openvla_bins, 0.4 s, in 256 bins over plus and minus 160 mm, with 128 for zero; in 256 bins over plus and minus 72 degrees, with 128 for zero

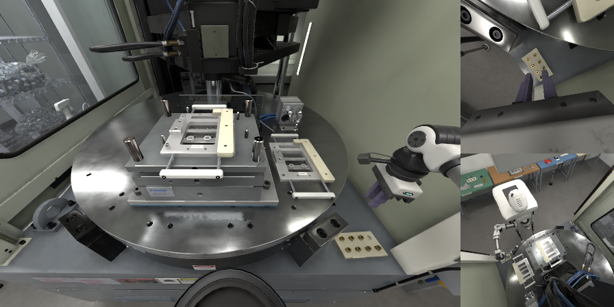R 441 142 476, 0 76 65, 30 -62 73, 20. Base. Head 0 40. Camera 686, 0 -77 -64

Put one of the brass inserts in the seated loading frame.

159 176 155 128 131 130 45 128 128 128 128 128
